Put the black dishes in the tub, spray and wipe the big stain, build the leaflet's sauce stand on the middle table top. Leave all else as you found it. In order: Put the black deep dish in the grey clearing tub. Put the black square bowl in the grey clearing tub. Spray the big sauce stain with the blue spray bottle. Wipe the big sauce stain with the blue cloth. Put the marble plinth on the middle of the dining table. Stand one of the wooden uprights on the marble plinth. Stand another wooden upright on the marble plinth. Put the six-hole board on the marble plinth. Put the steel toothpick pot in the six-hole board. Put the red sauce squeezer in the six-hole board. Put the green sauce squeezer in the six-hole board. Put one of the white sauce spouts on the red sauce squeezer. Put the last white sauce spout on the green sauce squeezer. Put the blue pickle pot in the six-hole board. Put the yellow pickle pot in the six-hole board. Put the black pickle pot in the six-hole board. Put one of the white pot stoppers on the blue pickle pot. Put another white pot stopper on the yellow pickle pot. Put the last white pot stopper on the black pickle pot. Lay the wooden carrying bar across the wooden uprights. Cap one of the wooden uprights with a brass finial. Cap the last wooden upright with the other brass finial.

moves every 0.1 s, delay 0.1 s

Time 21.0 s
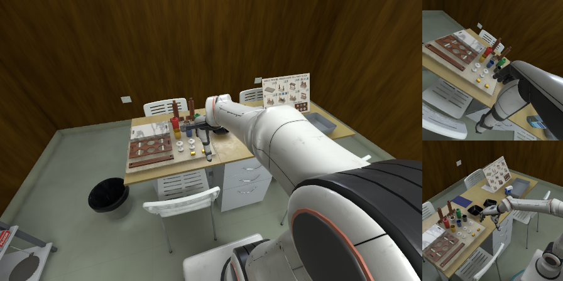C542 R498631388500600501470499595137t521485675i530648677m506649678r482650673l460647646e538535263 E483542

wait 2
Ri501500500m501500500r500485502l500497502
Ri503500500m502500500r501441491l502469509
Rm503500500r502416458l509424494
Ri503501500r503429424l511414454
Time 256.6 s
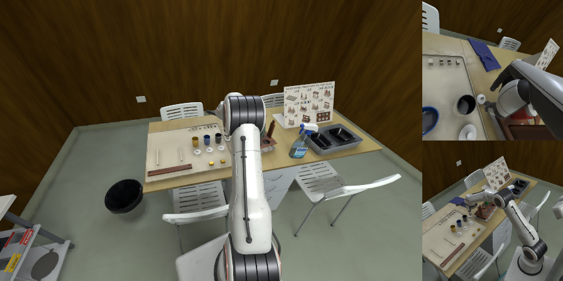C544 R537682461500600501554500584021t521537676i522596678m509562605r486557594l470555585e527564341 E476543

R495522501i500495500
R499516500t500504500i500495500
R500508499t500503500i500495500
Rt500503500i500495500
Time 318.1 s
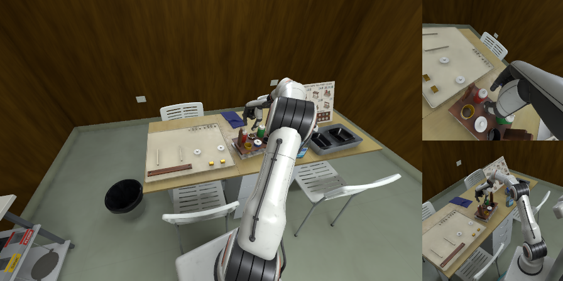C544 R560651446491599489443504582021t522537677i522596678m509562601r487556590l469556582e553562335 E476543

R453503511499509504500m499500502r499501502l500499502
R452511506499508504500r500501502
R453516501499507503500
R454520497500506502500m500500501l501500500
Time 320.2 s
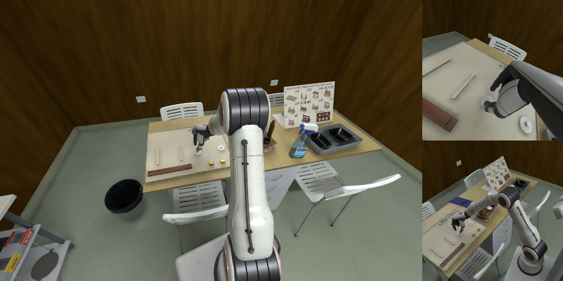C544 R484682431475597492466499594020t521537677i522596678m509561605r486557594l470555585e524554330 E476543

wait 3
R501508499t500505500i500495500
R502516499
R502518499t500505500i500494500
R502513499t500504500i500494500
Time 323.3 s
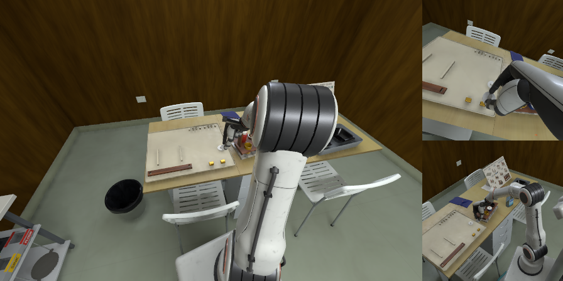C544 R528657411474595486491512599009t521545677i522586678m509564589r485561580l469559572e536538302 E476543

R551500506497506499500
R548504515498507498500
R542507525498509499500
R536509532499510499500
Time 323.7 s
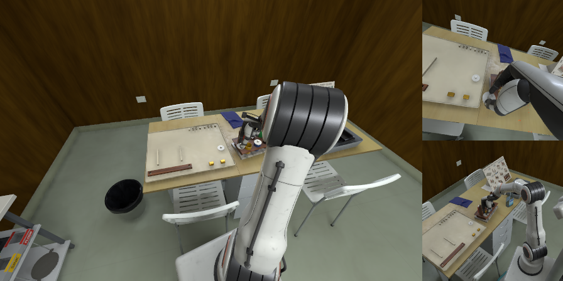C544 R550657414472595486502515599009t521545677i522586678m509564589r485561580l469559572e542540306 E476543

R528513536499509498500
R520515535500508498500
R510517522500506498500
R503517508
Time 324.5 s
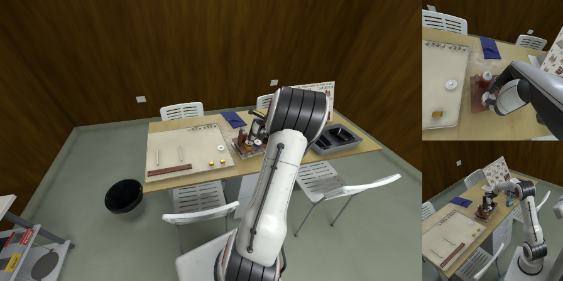C544 R563667431472595488517518597009t521545677i522586678m509564589r485561580l469559572e548550322 E476543

R499499499
hold
R500500499
R500505500499500501500
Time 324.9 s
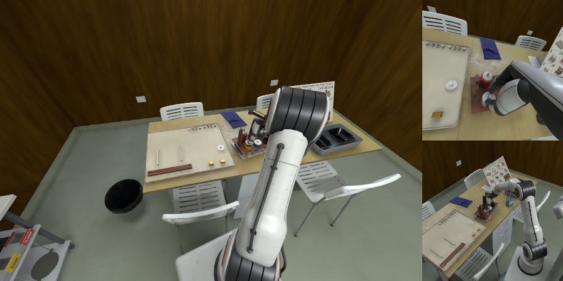C544 R563667431471595488517517597009t521545677i522586678m509564589r485561580l469559572e548550322 E476543

R500509502499500503500
R501508502
R501504501
R500501501
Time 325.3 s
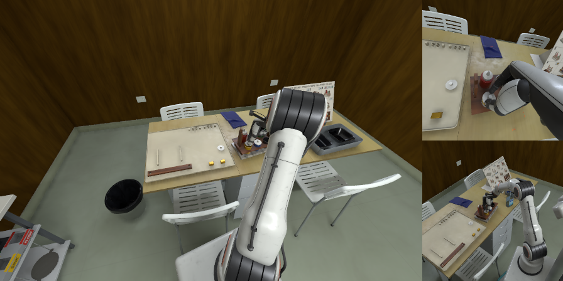C544 R563670432469594487517519597009t521545677i522586678m509564589r485561580l469559572e550552324 E476543

R500501501
R500501501
R500501500502500499500
R499500498505500499500
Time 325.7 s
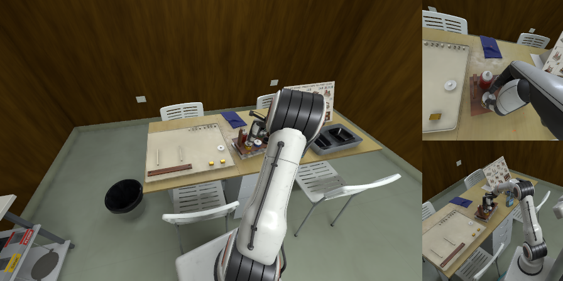C544 R563671433469594488517518597009t521544677i522586678m509564589r485561580l469559572e550553325 E476543

R498501496507500499500
R498500496508500499500
R499500495508500499500
R500500494507501499500
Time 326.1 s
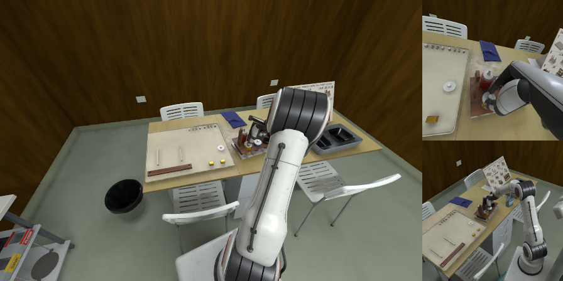C544 R563672433471596497517508598009t521544677i522586678m509564589r485561580l469559572e549551323 E476543

R500500494505501499500
R499500496503500499500
hold
hold
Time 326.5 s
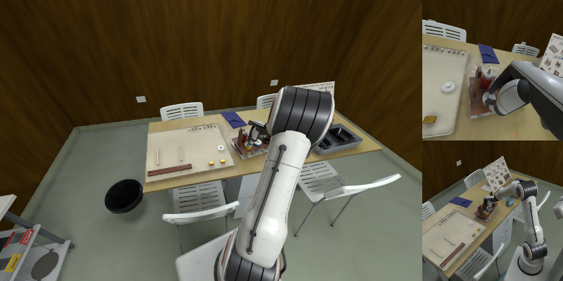C544 R563672431472596504517501598009t521544677i522586678m509564589r485561580l469559572e549549320 E476543

hold
hold
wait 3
R499503499
R499508499
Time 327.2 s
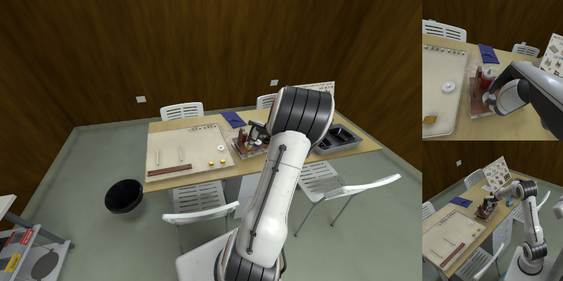C544 R563672431472596504517501598009t521544677i522586678m509564589r485561580l469559572e549549320 E476543

R499512498
R499515498
R499516498
R498514498
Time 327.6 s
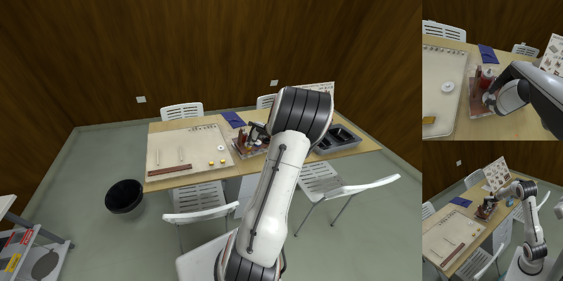C543 R563673432472596505517500598010t521543677i522585678m509564589r485561580l469559572e549549321 E476543

R497508497
R497501497
R498494498
R499487498
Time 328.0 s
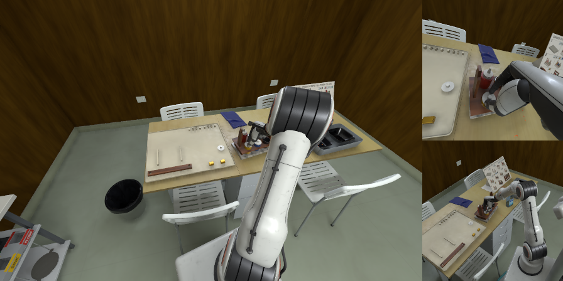C544 R563673431472596504517501598010t521543677i522585678m509564589r485561580l469559572e549549320 E476543

R500487499
hold
hold
R499505499
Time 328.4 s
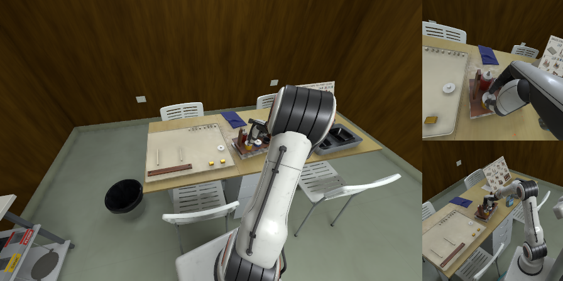C544 R563669431472596504517501598010t520544677i522585678m509564589r485561580l469559572e548548318 E476543

R499510499t502513496i502490496m500500503r500499502l501499502
R500508499t501502499i500501499m500498510r500499505l501498505
Rt501495500i499509500m500500510r501495510l502496508
R500498499t501493500i499509500m499499512r500497511l501497509
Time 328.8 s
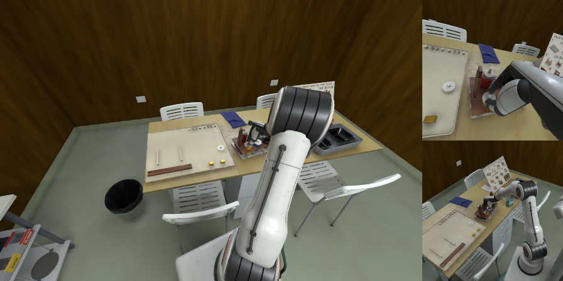C544 R563673431472596503517501599009t521544676i522586678m509563592r485560582l469558574e549549320 E476543

R499497499i499508500
R499487499i500503500m500499505r500501504l500500504
R499474500m500500502
R496463501498502499500r500500501
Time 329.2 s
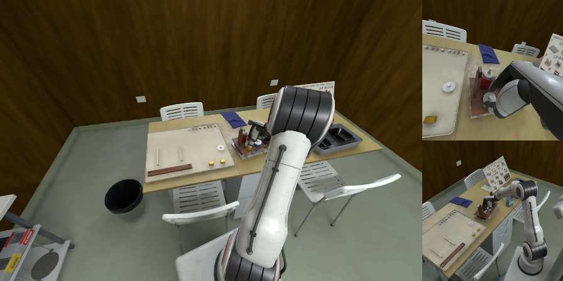C544 R563671431472596504517501598020t521538676i522595678m509562604r486557593l470555584e548548319 E476543

R492459502495503498500
R488458504493504497500
R484461505492505496500
R479462508492506496500
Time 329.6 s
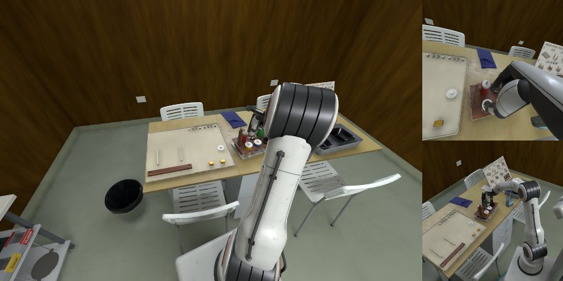C544 R560654432474597499522506597020t521537676i522596678m509562605r486557594l470555584e543544312 E476543

R472462511491507495500
R465474512492508495500
R458492514494507495500
R458513512496506495500
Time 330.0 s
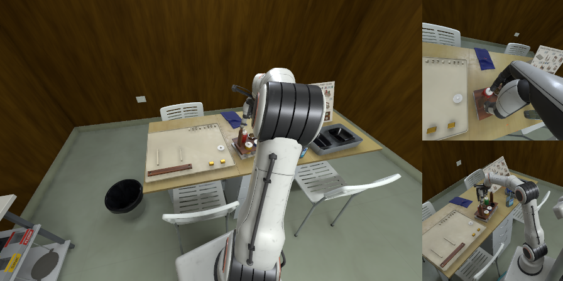C544 R548639436480598491533516593020t521537676i522596678m509562605r486557594l470555584e537542312 E476543

R462528510499505495500
R469537505502505496500
R474541502503504496500
R478544500504504495500
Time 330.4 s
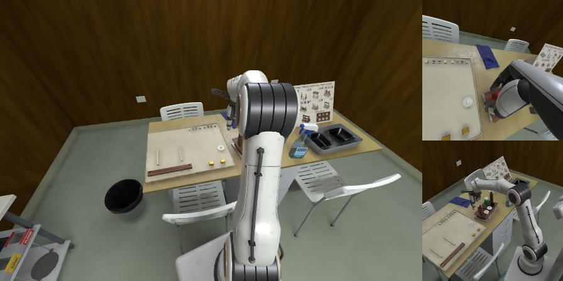C544 R533650440486598490543515589020t521537676i522596678m509562605r486557594l470555584e531545318 E476543

R481545498505505494500
R483545496505505494500
R486543495504505494500
R490536496504504495500
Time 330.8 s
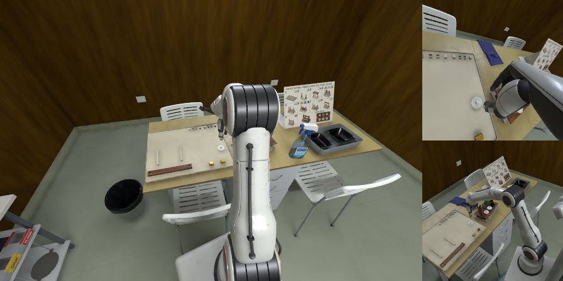C544 R524670441494600496550507587020t521537676i522596678m509562605r486557594l470555584e525549324 E476543

R493526497503503496500
R496514498502502497500
hold
hold
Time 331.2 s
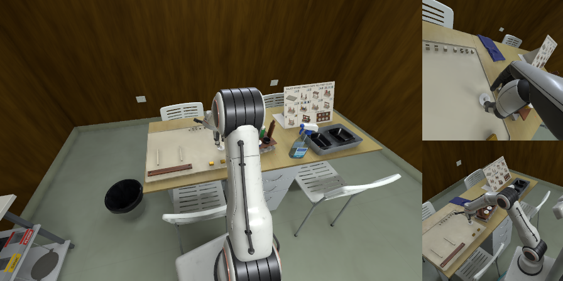C544 R521682440500600500554500584020t521537676i522596678m509562605r486557594l470555584e521553329 E476543

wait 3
R501499499
hold
R501499499
hold
hold
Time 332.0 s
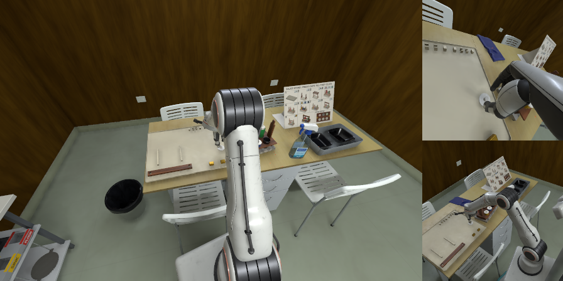C544 R521682440500600500554499584020t521537676i522596678m509562605r486557594l470555584e521553329 E476543

R501505499t500503500i500497500
R501511499t500504500i500496500
R501513499t500504500
R501512499t500504500i500496500
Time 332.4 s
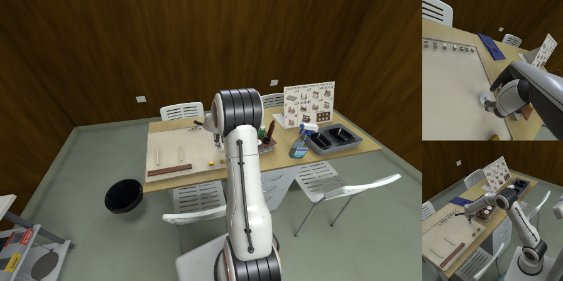C544 R521685440500600500554500584016t522540676i522593678m509562605r486557594l470555584e521554331 E476543

R501509499t500503500i500496500
R501507499t500503500i500496500
Rt500503500i500495500
Rt500503500i500495500
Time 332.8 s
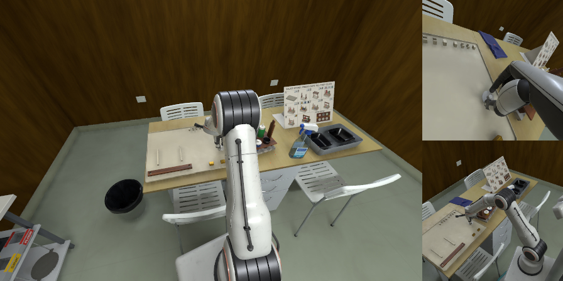C544 R522690440500600500554500584010t522544676i522589678m509562605r486557594l470555584e521556333 E476543

Rt499503500i500495500
Rt499500500i500498500
Rt500506498i501493497m500500498r500500498l501500499
Rt501513496i502487495m500500495r500500496l501501496
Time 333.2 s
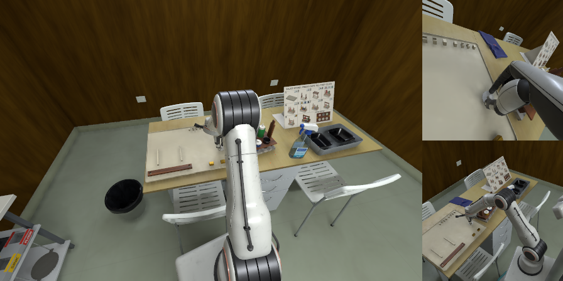C544 R522690440500600500554500584008t521545677i522586679m509562605r486557594l470555584e521556333 E476543

Rt502518495i503483494r500500496
R501497499m500500495r500500496l501501496
R501485500m500500496r500500496l501501496
R503470501500501501500m500500496r500501496
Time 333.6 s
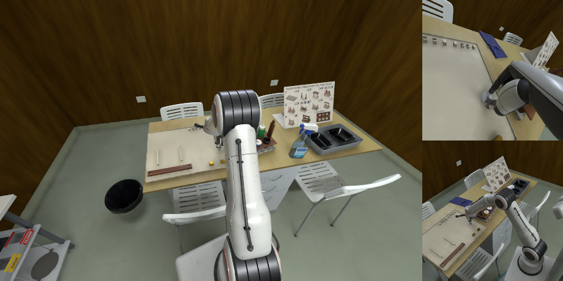C544 R522689440500600500554500584008t521544677i523585678m509562599r486557589l470556580e521556333 E476543

R508457503499504501500m500500496r500501496l500501497
R513451505498507501500m500500496r500501496l500501497
R515448506498508502500m500500496r500501496l500501497
R518448505498508502500m500500496r500501496l500501497
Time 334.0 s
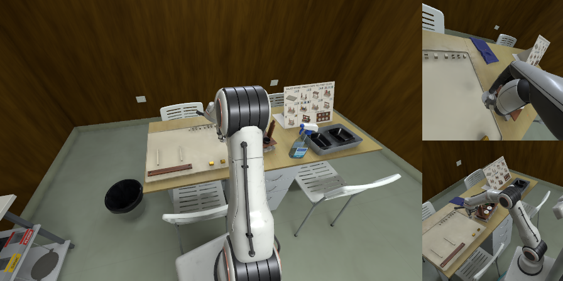C544 R526670442499600500560501580008t521545677i523585678m509562594r486558584l470558575e523551326 E476543

R521449504498510502500m500501496r499501497
R525452503498512503500
R532458502498514503500m500501498r499502499l500501499
R539465499497516503500
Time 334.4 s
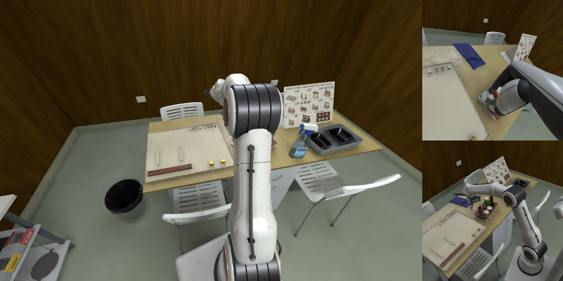C544 R535648444494600498572506569009t521545677i523585678m509563590r486559580l469559573e526547321 E476543

R544479496497517503500
R547492494498518503500
R549506493498519502500
R548516493498518502500
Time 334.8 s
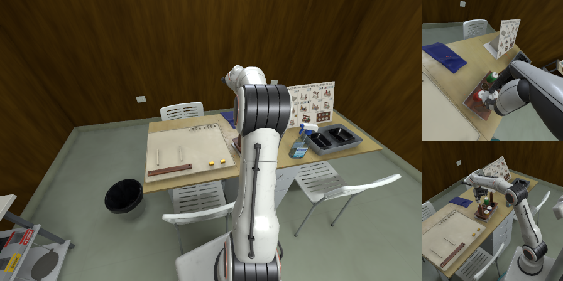C544 R554641442488599497587512547009t521545677i523585678m509564589r485560580l469560572e531548323 E476543

R548523494498518501500
R548526495499518501500
R547527498499518501500
R547527500499518500500
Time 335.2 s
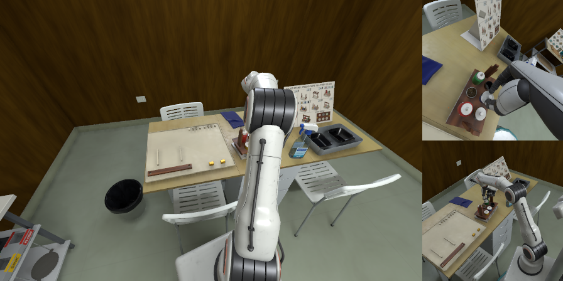C544 R575651440484599499596516521009t521545677i523585678m509564589r485560580l469560572e538554330 E476543

R543525504499517500500
R538523505499516499500
R524522503499510499500
R508520501
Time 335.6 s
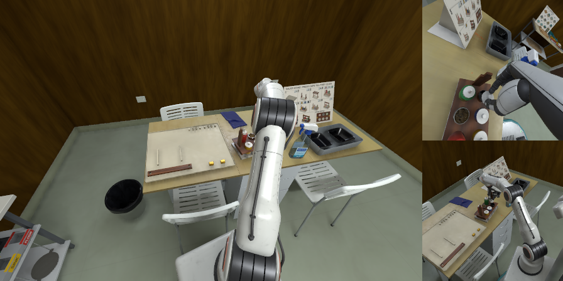C544 R593663442482598501598518497009t521545677i523585678m509564589r485560580l469560572e546565340 E476543

R500511500
R499502499
hold
hold
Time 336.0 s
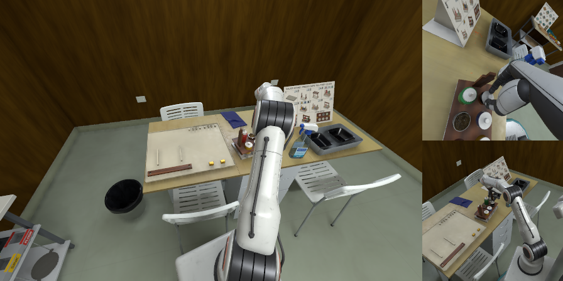C544 R594667443483599501598517496009t521545677i523585678m509564589r485560580l469560572e547568343 E476543

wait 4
R499498498
hold
hold
R499499499
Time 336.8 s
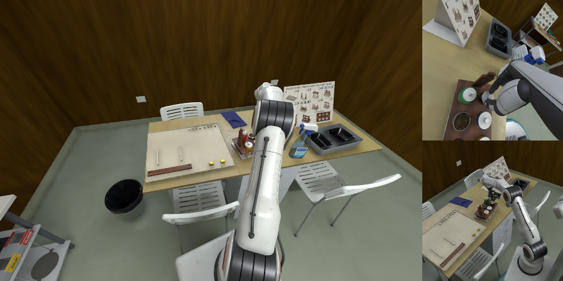C544 R594667443483599501598517496009t521545677i523585678m509564589r485560580l469560572e547568342 E476543

R500500499
R501505498500501501500
R503509497501501502500
R503508498501500501500
R502503498
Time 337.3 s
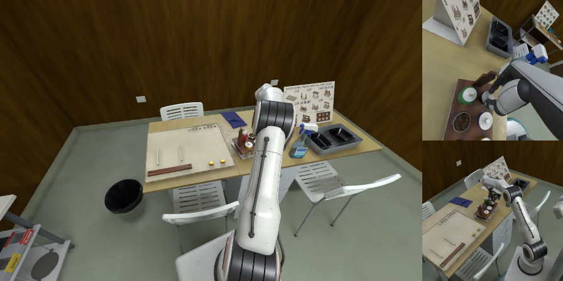C544 R594670443482598501598518495009t521545677i523585678m509564589r485560580l469560572e548569343 E476543

R501501499
R502500499
R502500499500500499500
R501500498500500498500
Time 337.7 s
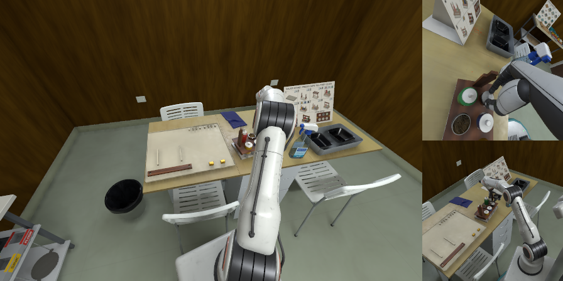C544 R595671443482598501598518496009t521545677i523585678m509564589r485560580l469560572e549570343 E476543

R498500498500500496500
R497499499500500494500
R496500499500500492500
R495500499499500491500
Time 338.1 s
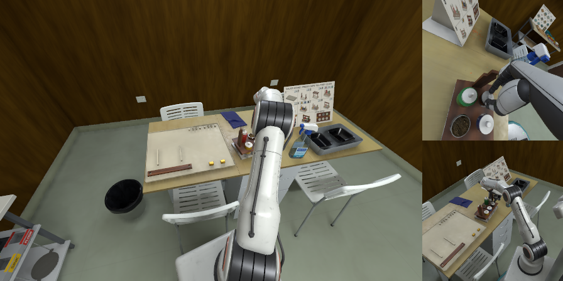C544 R595672442487599501599513496009t521545677i523585678m509564589r485560580l469560572e547569343 E476543

R494500499499500492500
R495500499500500494500
R497499499
R499499499
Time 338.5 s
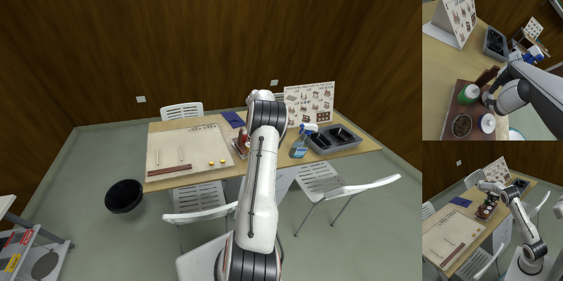C544 R594672442499600500600501496009t521545677i523585678m509564589r485560580l469560572e543569344 E476543

hold
hold
R500503499
R500508499
R499512499
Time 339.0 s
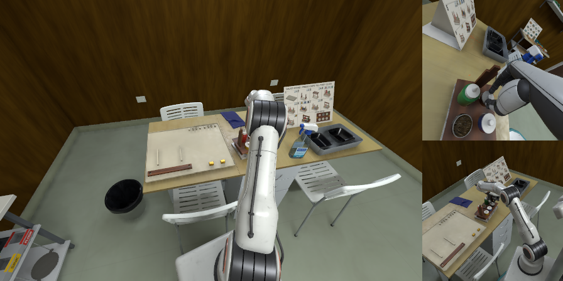C544 R594672443499600501600501496009t520544677i523585678m509564589r485560580l469560572e543569344 E476543

R499515498
R499516498
R499515498
R499509498
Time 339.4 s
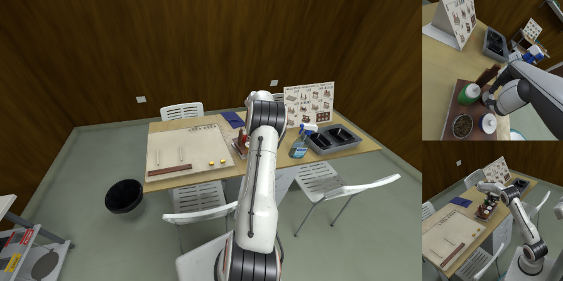C543 R594673443499600502600501496009t520544677i523585678m509564589r485560580l469560572e544570345 E476543

R499502498
R499494499
R499487499
R500487499t502515496i501486496r500501499
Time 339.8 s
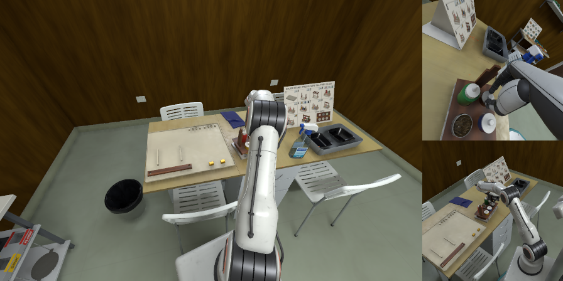C544 R594672442499600500600501496009t521545677i523585678m509564589r485560580l469560572e543569344 E476543

hold
hold
Rt502516495i503484494
Rt502517495i503483494
